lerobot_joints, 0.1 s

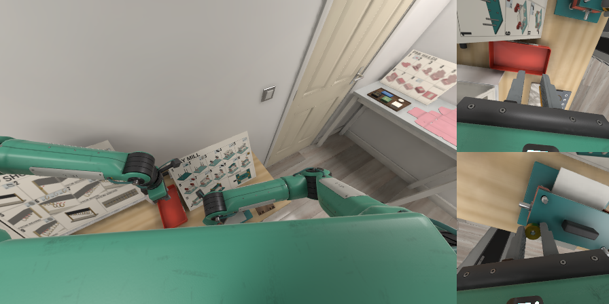R joints 42 15 -96 115 -140 93 49, 276 34 124, 0 0 -100, 79 -61 0, 24. L joints 92 55 -125 137 -115 66 21, 354 228 258, 1 -2 -100, -92 -40 0, 26. Torso joints 909. Base. Camera 128 -1 839, 58 -4 -82, -6 -100 0
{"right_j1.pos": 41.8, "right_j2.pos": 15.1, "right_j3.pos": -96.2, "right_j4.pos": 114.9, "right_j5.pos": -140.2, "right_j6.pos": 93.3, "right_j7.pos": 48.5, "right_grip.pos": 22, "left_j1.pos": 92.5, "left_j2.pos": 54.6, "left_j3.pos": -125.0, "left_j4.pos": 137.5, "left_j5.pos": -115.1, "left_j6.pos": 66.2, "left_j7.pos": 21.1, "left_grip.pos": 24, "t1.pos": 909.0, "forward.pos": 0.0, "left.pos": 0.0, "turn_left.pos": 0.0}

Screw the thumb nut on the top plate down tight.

{"right_j1.pos": 36.4, "right_j2.pos": 15.3, "right_j3.pos": -91.1, "right_j4.pos": 114.7, "right_j5.pos": -143.6, "right_j6.pos": 97.1, "right_j7.pos": 74.1, "right_grip.pos": 0, "left_j1.pos": 92.3, "left_j2.pos": 54.6, "left_j3.pos": -125.1, "left_j4.pos": 137.4, "left_j5.pos": -115.3, "left_j6.pos": 66.1, "left_j7.pos": 21.1, "left_grip.pos": 24, "t1.pos": 910.1, "forward.pos": -0.1, "left.pos": 0.1, "turn_left.pos": 0.0}
